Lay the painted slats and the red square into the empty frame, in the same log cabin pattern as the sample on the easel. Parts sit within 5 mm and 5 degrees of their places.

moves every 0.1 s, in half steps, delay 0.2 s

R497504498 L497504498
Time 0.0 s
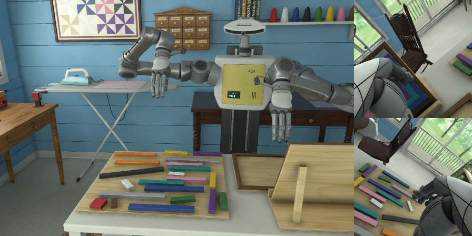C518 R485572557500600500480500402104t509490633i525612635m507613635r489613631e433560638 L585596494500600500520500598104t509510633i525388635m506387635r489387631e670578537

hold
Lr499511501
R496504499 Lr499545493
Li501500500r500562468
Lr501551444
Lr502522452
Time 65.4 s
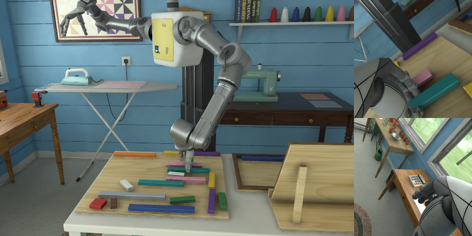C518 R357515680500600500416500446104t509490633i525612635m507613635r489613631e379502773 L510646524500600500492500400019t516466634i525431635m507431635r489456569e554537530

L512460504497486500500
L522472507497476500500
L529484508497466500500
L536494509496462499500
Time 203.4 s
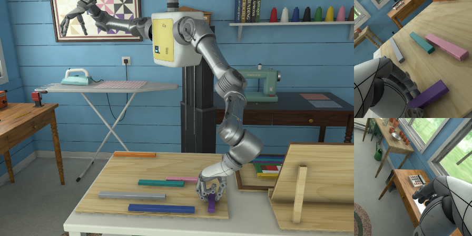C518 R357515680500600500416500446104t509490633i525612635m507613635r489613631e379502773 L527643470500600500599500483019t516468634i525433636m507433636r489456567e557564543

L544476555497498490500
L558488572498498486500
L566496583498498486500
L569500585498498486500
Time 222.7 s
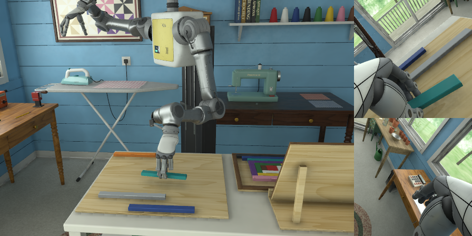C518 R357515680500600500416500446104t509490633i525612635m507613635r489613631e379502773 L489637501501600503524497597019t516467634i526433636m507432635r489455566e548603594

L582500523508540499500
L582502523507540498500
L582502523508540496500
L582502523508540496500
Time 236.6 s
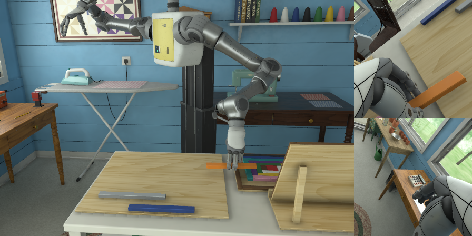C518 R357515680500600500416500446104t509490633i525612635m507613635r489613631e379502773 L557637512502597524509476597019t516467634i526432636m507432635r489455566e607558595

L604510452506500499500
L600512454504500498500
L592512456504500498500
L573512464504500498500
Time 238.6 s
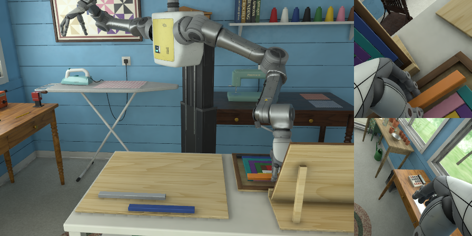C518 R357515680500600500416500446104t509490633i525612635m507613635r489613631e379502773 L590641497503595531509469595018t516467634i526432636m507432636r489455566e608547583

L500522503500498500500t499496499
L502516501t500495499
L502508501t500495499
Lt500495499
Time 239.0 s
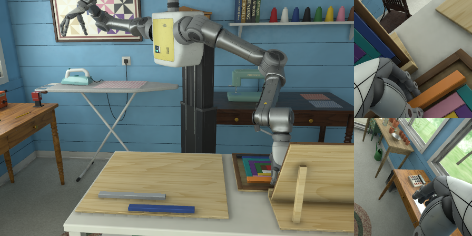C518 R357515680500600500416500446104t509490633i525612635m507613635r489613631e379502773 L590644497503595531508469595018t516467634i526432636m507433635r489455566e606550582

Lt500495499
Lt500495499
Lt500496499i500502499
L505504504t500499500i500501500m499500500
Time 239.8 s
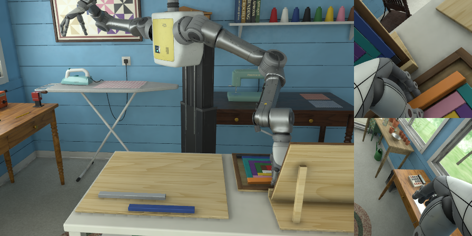C518 R357515680500600500416500446104t509490633i525612635m507613635r489613631e379502773 L590644497503595531508469595021t515469635i526432636m507432635r489455566e606550583

L504502505t500503500i500497500m500496500
L501502508t500502500
L502502511m500496501
L502502511
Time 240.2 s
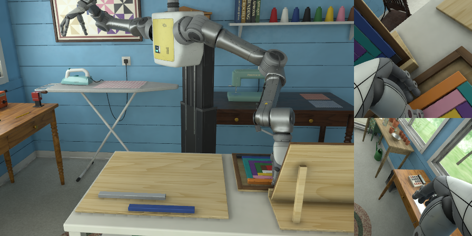C518 R357515680500600500416500446104t509490633i525612635m507613635r489613631e379502773 L591644498503595531508469595026t515471634i526429636m507429635r489455566e607550583

L502502511
hold
L502504501
L501504498m500501500
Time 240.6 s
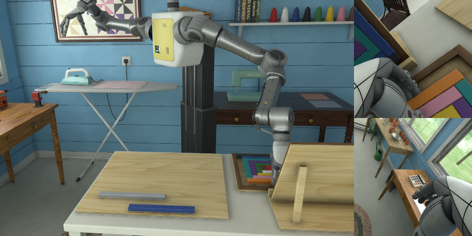C518 R357515680500600500416500446104t509490633i525612635m507613635r489613631e379502773 L591644499503595530508469595028t515471634i526427636m507426636r489455566e608549585

L501502496
L501492496
L500480497
L488472499i500499500r500501502
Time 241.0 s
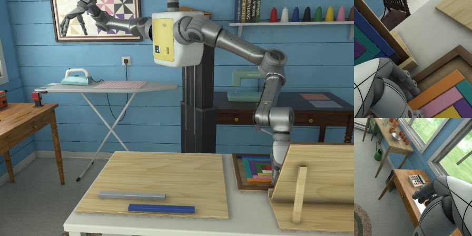C518 R357515680500600500416500446104t509490633i525612635m507613635r489613631e379502773 L591644498503595531508469595027t515471634i526428636m507428636r489455566e607549584

L474472498497500500500r500501504
L450480498494500501500i499500500r500501504e503494500
L425488495493500500500i500501500m500501500r500500503
L407496489492500501500
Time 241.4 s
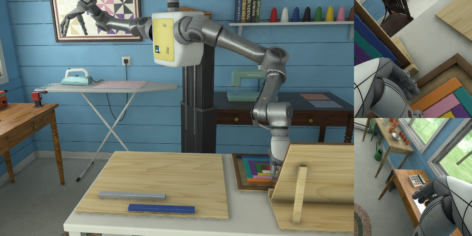C518 R357515680500600500416500446104t509490633i525612635m507613635r489613631e379502773 L585638498503596529508471595027t515471634i526427636m507428636r489456569e609547584

L402500485492500501500r500500501
L401502482492500501500
L400502481492500501500
L401500477492500501500
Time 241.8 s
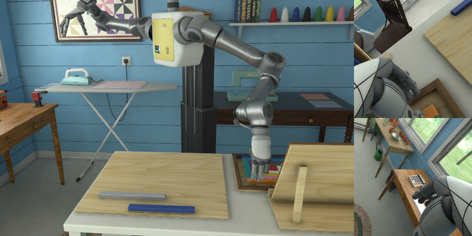C518 R357515680500600500416500446104t509490633i525612635m507613635r489613631e379502773 L565638494503597523508477597026t515471634i526428636m507429636r489456571e604555582

L402500475492500501500
L403500474493500502500
L402500471493500502500
L403502466492500501500
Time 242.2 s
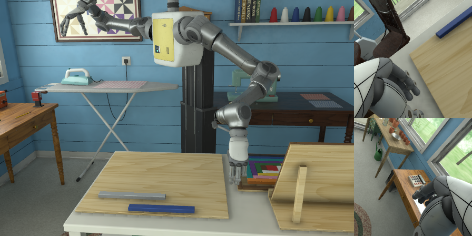C518 R357515680500600500416500446104t509490633i525612635m507613635r489613631e379502773 L544637489502598518508482598026t515471634i526428636m507429636r489456571e594564576

L403502464492500501500
L402500461492500501500e436528456
L403500459492500501500
L403502456490500500500
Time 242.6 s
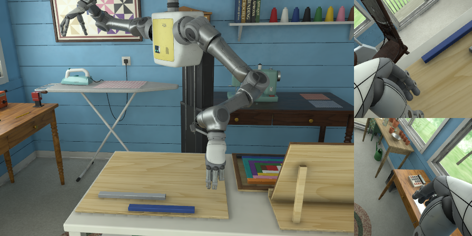C518 R357515680500600500416500446104t509490633i525612635m507613635r489613631e379502773 L524638480501599513508487599026t515471634i526428636m507429636r489456571e581572567

L404506455492500501500
L407508452492500501500
L408512450490500503500
L412514451489500502500
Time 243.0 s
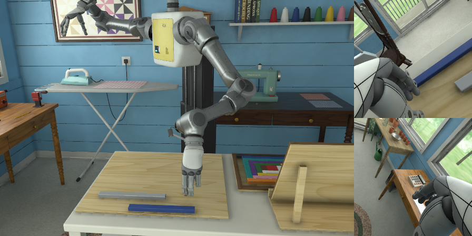C518 R357515680500600500416500446104t509490633i525612635m507613635r489613631e379502773 L503639470501600507508493599026t515471634i526428636m507429636r489456571e563577558

L421512455490500500500
L443510466493500500500
L465508480494500501500
L486506492
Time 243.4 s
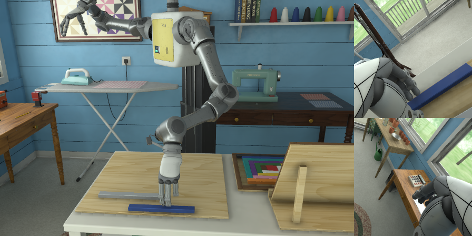C518 R357515680500600500416500446104t509490633i525612635m507613635r489613631e379502773 L487641460501600502508498600026t515471634i526428636m507429636r489456571e546580553

hold
hold
hold
L502510501t500501500i500499500m500499500
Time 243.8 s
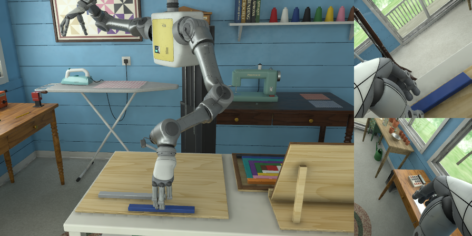C518 R357515680500600500416500446104t509490633i525612635m507613635r489613631e379502773 L485641459500600500508500600026t515471634i526428636m507429636r489456571e543581552

L503518502i500498500m500498500
L503522502
L503520502e497498498
L502514501
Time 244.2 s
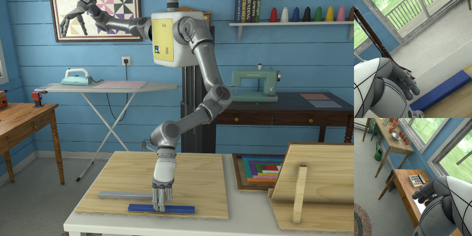C518 R357515680500600500416500446104t509490633i525612635m507613635r489613631e379502773 L485644459500600500508500600029t515472634i526427636m507427636r489456571e542582553

hold
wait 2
Lt501496500i500505500m500504500
Lt501494500i500506500m500506500
Li500506500m500506500
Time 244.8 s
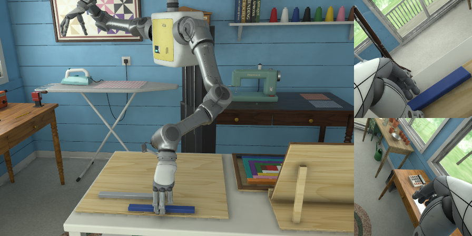C518 R357515680500600500416500446104t509490633i525612635m507613635r489613631e379502773 L485646459500600500508500600029t515472634i526427636m507427636r489456571e542581553

Lt500499500i500502500m500501500
Lt500496499i499503499m500502499r500500499
Li499502499r500500497
L502492501t501494499i499503499m500503499
L502478501r500500497
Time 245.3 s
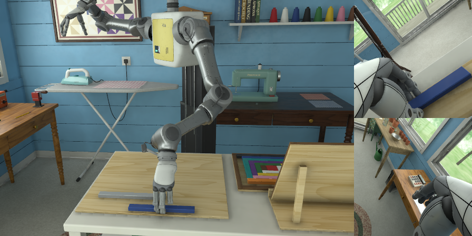C518 R357515680500600500416500446104t509490633i525612635m507613635r489613631e379502773 L485646459500600500508500600019t516467634i526432636m507432636r489456570e542581553

L505464506500504500500t500495499r500499498
L512460511502510501500t500495499r500499498
L526466522502518501500
L544478535503528500500
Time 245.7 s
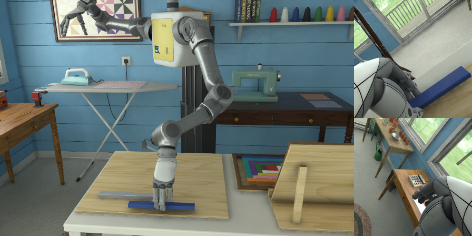C518 R357515680500600500416500446104t509490633i525612635m507613635r489613631e379502773 L486641460501600500510500600019t516467635i525432636m507432636r489456567e547579552

L557488547503534500500
L565496553504536501500
L567500557504538501500
L569502558504538498500
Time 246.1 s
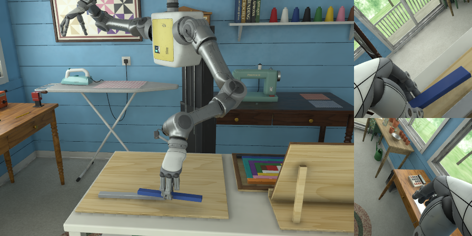C518 R357515680500600500416500446104t509490633i525612635m507613635r489613631e379502773 L495636467501600501529498596019t516467635i525432636m507432636r489455566e565574556

L569502558504538498500e588430512
L567502557506538499500e581420507
L567502557506536499500e572416506
L569500558504536498500
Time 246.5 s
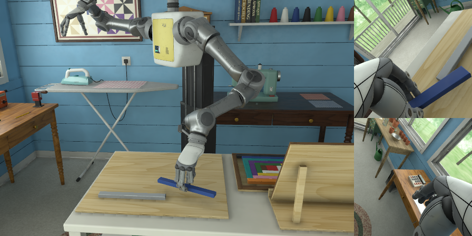C518 R357515680500600500416500446104t509490633i525612635m507613635r489613631e379502773 L509636479503600503554496584019t516467635i525432636m507432636r489455566e583561560

L570500556504538498500
L570502556504538498500
L569502558504536498500t500495498
L569502558504536498500t500495498
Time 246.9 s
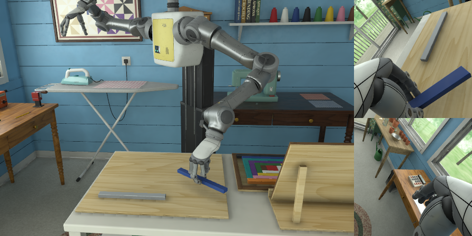C518 R357515680500600500416500446104t509490633i525612635m507613635r489613631e379502773 L523636491506600504575493566019t516467635i525432636m507432636r489455566e595543560

L563502556504536498500t500495498i500503499
L558502550502532497500t499495499e470374446
L557502544501528496500t499495499e491424481
L562504548502530497500t499495499i500502500e531488532
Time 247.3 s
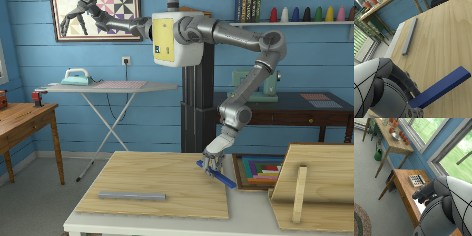C518 R357515680500600500416500446104t509490633i525612635m507613635r489613631e379502773 L536637503508600504589491545018t516467634i526433635m507432636r489455566e596520554

L565506557504536498500t499495499
L570508561502538497500t499495499
L571510559501538496500t499495499
L564516554501538496500t499495499
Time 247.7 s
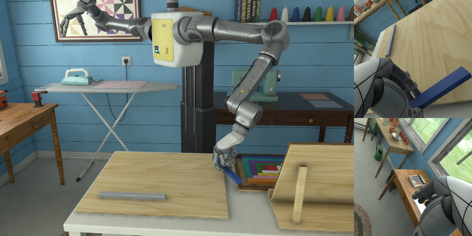C518 R357515680500600500416500446104t509490633i525612635m507613635r489613631e379502773 L549637513511599502597488523019t516467634i526432636m507432636r489455566e604522564

L557516547502536497500t499495499e522514538
L543514536502528497500t499495499e514504525
L529510524501518498500t499495499e508498513
L517506515501510498500t499495499e504496505
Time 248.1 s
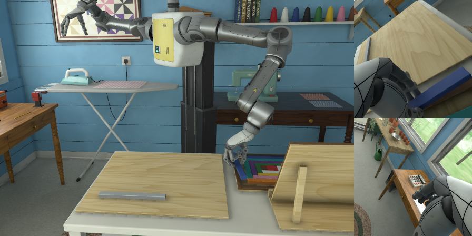C518 R357515680500600500416500446104t509490633i525612635m507613635r489613631e379502773 L562640523514599499599486497019t516467634i526432636m507432636r489455566e609526573

Lt499495499
L502502501t499495499
Lt499495499
Lt499495499
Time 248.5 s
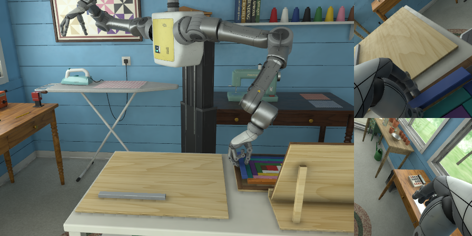C518 R357515680500600500416500446104t509490633i525612635m507613635r489613631e379502773 L565641526515599499598485490019t516467634i526432636m507432636r489455566e610526574

L500506500t499495498
L501510498503500500500t499495498
L501510498t499495499
L500510500t499495499i500503499
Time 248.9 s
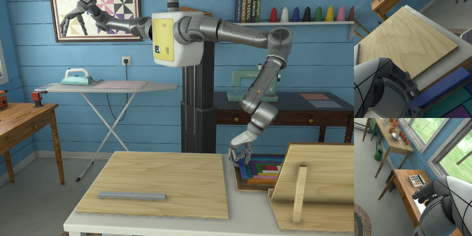C518 R357515680500600500416500446104t509490633i525612635m507613635r489613631e379502773 L565641525515599499598485490018t516467634i526432636m507432636r489455566e609527574

L500510503t499495499
L500508503t499495499
L502506504t499495499
L501504506t499495499
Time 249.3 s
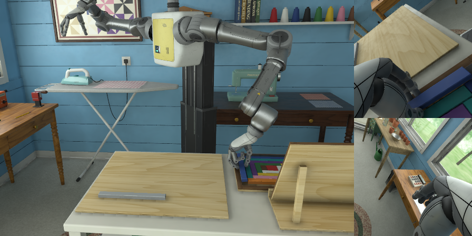C518 R357515680500600500416500446104t509490633i525612635m507613635r489613631e379502773 L565643525515599501598485490018t516467634i526433636m507432636r489455566e609529573

L502504507t499495499i499502500
Lt499494499
Lt500494499i500501500
Lt500494498
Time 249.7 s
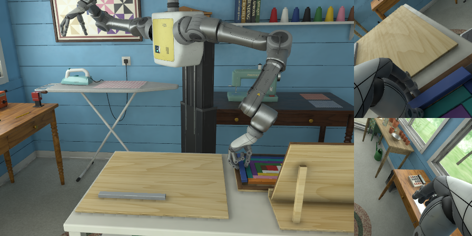C518 R357515680500600500416500446104t509490633i525612635m507613635r489613631e379502773 L564644526515599500598485490018t516468635i526433636m507433635r489455566e609529574

Lt499494498
L502496501t499494498
L500490503t499494499
L500490500t499495499
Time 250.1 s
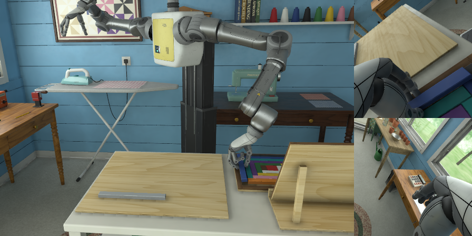C518 R357515680500600500416500446104t509490633i525612635m507613635r489613631e379502773 L565644526515599500598485490018t516467634i526433636m507433636r489455566e609529574

L498496496497498500500t499495499i499503499
L498504496t499495499
L500508500t499495499
L502510501500500500500t499495498i500502499
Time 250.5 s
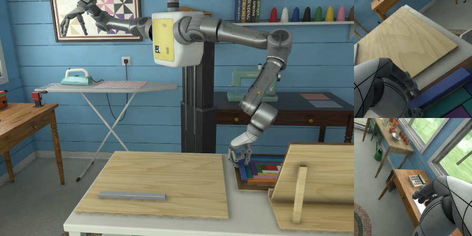C518 R357515680500600500416500446104t509490633i525612635m507613635r489613631e379502773 L564642525515599500598485491018t516467634i526433636m507432636r489455566e609528574

L502508501t499495498
L501506506t499495498
L501504508t499495499
Lt499495499
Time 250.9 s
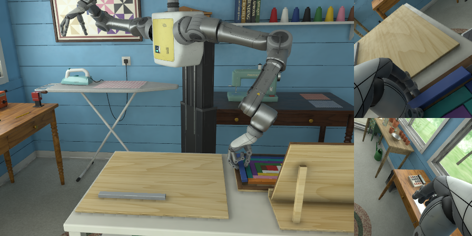C518 R357515680500600500416500446104t509490633i525612635m507613635r489613631e379502773 L564644525515599500598485491019t516467634i526433635m507432636r489455566e609529574

Lt499495499
Lt499495499
Lt499495499
Lt499494499
Lt499494499
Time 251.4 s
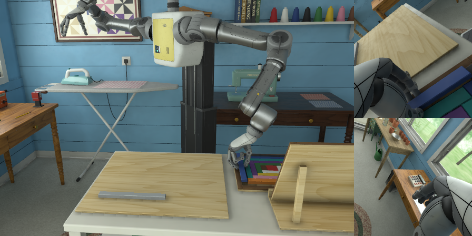C518 R357515680500600500416500446104t509490633i525612635m507613635r489613631e379502773 L564644526515599500599485491019t516468634i526433635m507433635r489455566e609529574

L503502500497502500500t499495499
Lt499495499
Lt499495499
Lt499495499
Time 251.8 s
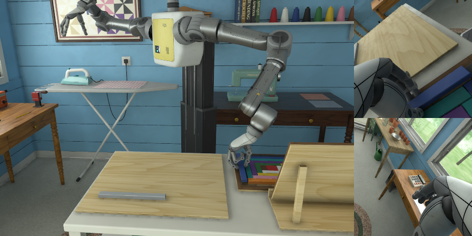C518 R357515680500600500416500446104t509490633i525612635m507613635r489613631e379502773 L564644526515599499598485490019t516467634i526433635m507432636r489455566e609529575

Lt499495499
L502504501t499496499
Lt500498500i500501500m500501500
Lt500501500i500499500m500499500
hold
Li500498500m500498500
